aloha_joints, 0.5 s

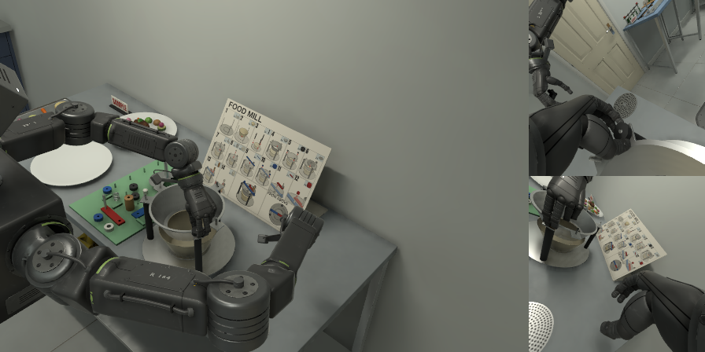R joints 113 71 -124 96 -68 42 153, 534 -340 210, 0 0 -100, 76 65 0, 40, tips 13 14 105, 20 66 105, 5 66 105, -8 34 55, -18 33 50. L joints 81 14 -91 83 106 -56 -43, 467 -101 174, 0 0 -100, 25 97 0, 19, tips 14 -23 104, 20 -57 105, 5 -53 104, -9 -36 47, -18 -35 43. Torso joints 843. Base. Camera -152 -809 1063, 62 50 -60, 66 -75 5
[1.420, 0.239, -1.588, 1.456, 1.846, -0.983, -0.744, 0.24, 0.014, -0.023, 0.104, 0.020, -0.057, 0.105, 0.005, -0.053, 0.104, -0.009, -0.036, 0.047, -0.018, -0.035, 0.043, 1.965, 1.239, -2.172, 1.681, -1.186, 0.727, 2.678, 0.49, 0.013, 0.014, 0.105, 0.020, 0.066, 0.105, 0.005, 0.066, 0.105, -0.008, 0.034, 0.055, -0.018, 0.033, 0.050, 0.843, 0.000, 0.000, 0.000]

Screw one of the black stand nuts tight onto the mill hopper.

[1.427, 0.207, -1.584, 1.394, 1.936, -1.065, -0.914, 0.05, 0.010, -0.046, 0.096, 0.018, -0.042, 0.101, 0.005, -0.046, 0.101, -0.009, -0.035, 0.047, -0.018, -0.035, 0.043, 1.973, 1.243, -2.171, 1.687, -1.191, 0.733, 2.684, 0.49, 0.013, 0.013, 0.105, 0.020, 0.066, 0.105, 0.005, 0.066, 0.106, -0.008, 0.034, 0.055, -0.018, 0.033, 0.050, 0.841, 0.000, 0.000, 0.000]
